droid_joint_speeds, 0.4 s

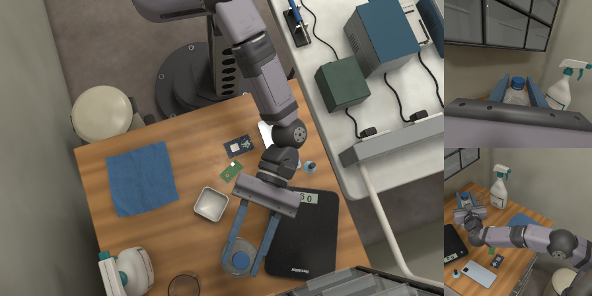R joints -109 69 51 73 -54 -57, 20 770 206, 53 84 -9, 85 -53 0, 48. Torso joints 853. Camera 47 695 987, -4 -20 -98, -98 18 1

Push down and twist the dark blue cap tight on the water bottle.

[0.19, -0.36, 0.73, -0.88, 0.35, 0.77, 0.63, 0.000]
